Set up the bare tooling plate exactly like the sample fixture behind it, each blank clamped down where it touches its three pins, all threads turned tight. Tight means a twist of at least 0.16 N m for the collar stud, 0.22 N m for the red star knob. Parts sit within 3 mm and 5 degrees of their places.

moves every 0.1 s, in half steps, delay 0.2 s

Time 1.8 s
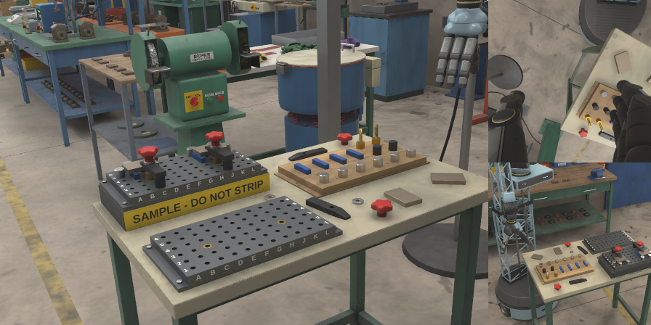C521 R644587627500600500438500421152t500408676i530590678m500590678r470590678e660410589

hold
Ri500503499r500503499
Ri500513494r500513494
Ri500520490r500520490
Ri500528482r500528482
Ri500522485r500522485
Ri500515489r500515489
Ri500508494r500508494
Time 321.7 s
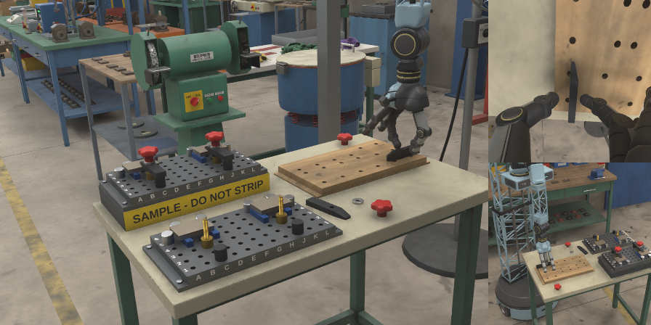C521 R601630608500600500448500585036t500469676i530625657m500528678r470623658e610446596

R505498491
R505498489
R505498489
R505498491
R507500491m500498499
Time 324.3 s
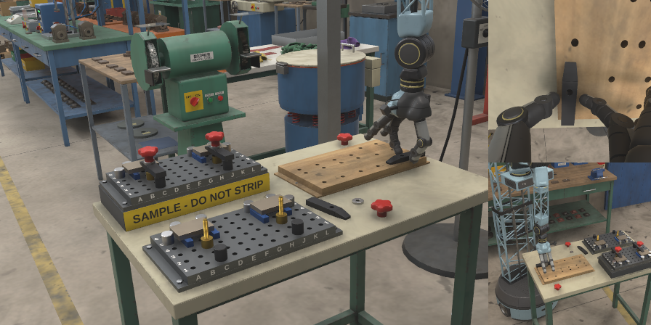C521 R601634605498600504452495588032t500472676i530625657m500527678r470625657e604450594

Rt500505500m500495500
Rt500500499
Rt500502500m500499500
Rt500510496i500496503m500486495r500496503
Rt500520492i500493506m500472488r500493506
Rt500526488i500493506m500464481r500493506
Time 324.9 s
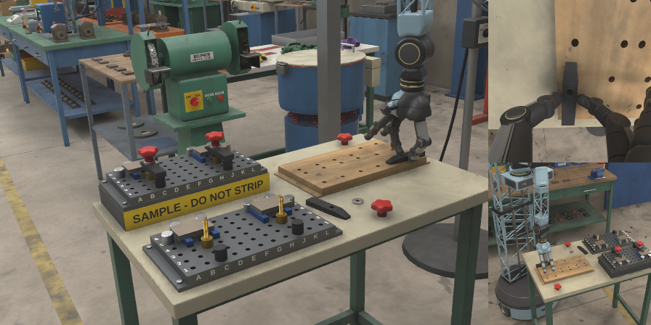C521 R601634605498600504452495588024t500475676i530625657m500522678r470625657e604450594

Rt500525489i500492506m500465482r500492506
Ri500492506m500464482r500492506
R500492500t500524490i500492506r500492506
R500484500i500492505r500492505
R500478500i500492505r500492505
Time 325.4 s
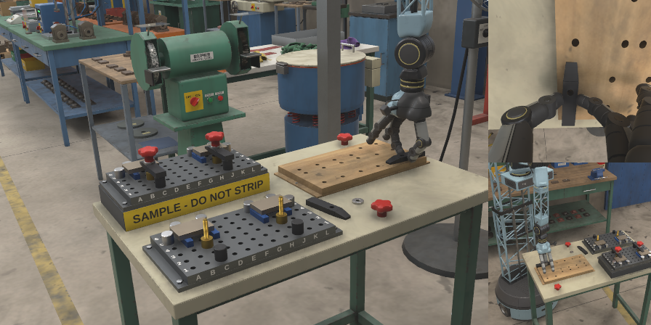C521 R601635605498600504452496588019t500478675i530615665m500520677r470615665e604450594

R498476498i500492505r500492505
R489476491500506500500i500492505r500492505
R478478479500512500500i500492504r500492504
R464476463500518500500i500496502r500495503
R450474449500524500500i500497501r500497501
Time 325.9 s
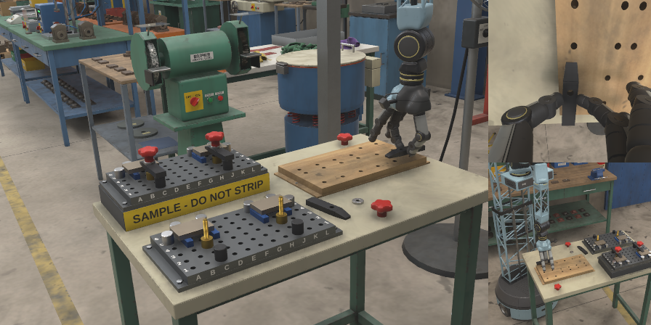C521 R600629604498600504455496589019t500478675i530602673m500520677r470602673e605446592

R436474435500530500500i500497501r500497501
R427476424498534500500
R421474421498538500500
R422476419498538500500
R422478419500538500500
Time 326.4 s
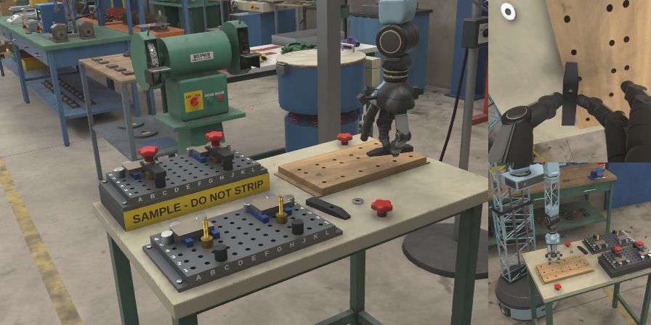C521 R585623588499600504479496598019t500478675i530596676m500520677r470596676e591440580

R421478421500538500500
R422478419500538500500
R422480419498538500500
R421482421500538500500
R421482421500538500500
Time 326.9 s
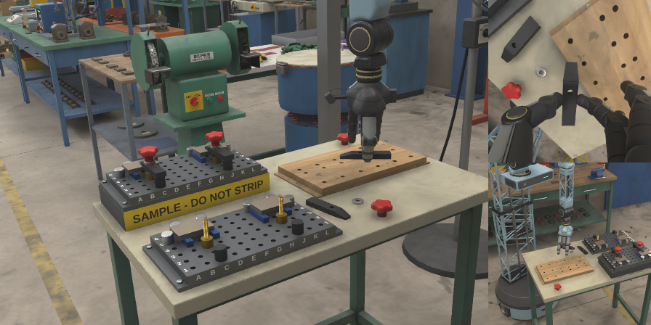C521 R567618570500600504511496599019t500478675i530595676m500520677r470596676e574434559

R422482419500538500500
R424484420500536500500
R423486422500536500500e461498398
R421486421500538500500
R421488421500538500500
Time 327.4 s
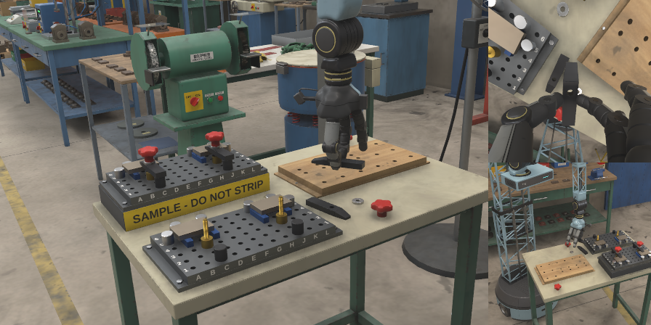C521 R545614547502600503547496588019t500478675i530595676m500520677r470596676e561432532

R422488419500538500500
R424490420502536500500
R425494424502536500500
R434504431502532500500
R445512445500526500500
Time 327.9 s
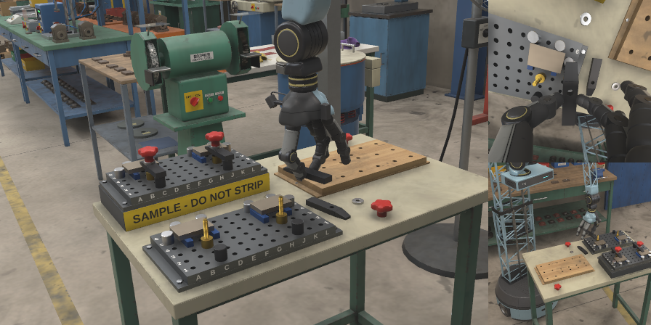C521 R525612526503600503575496567019t500478675i530595676m500520677r470596676e552433503

R463516461500518500500
R475514477500512502500
R489510489
R495504495500502502500
hold
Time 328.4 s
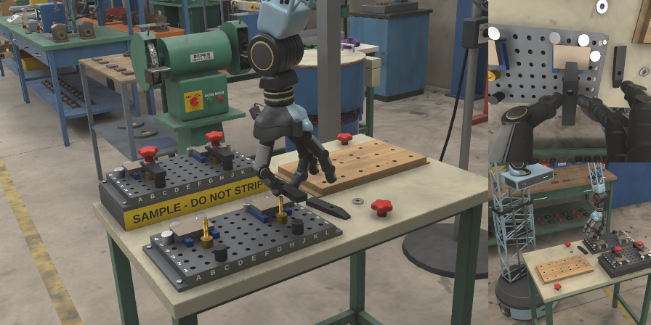C521 R513615515504600502586495551019t500478675i530595676m500520677r470596676e549441484

hold
R502498500500500500500
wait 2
R500506502500500498500
R498514502501500496500
R498520500
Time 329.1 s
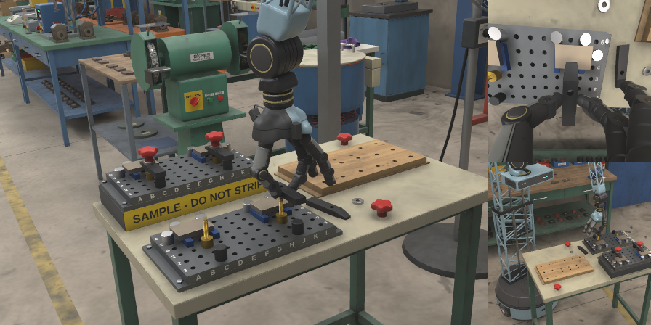C521 R513616514504600502586496550019t500478675i530595676m500520677r470596676e548441484

R498522500
R500524500
R502528500
R502530500
R500528500
